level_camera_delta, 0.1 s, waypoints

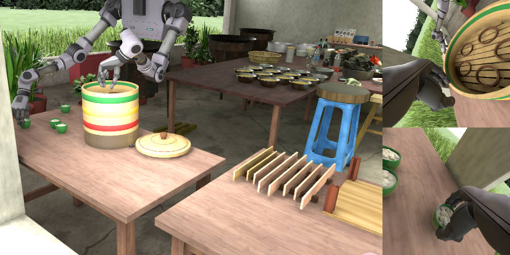R -873 674 1778, 0 100 0, 4 0 -100, 53, tips 15 13 124, 24 82 125, 5 81 125, -11 40 63, -27 38 57. L -363 390 1549, -17 94 -31, 89 1 -46, 32, tips 15 -23 124, 23 -70 125, 5 -70 126, -11 -40 66, -27 -37 59. Base. Camera 711, 2 35 94, 100 -5 0

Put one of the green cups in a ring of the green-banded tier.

R500494500500500501485t501517498i499489500m500491499r500500498l500500499 L500500500501501499499t500500500i500500500m500500500r500500500l500500499 B500500500
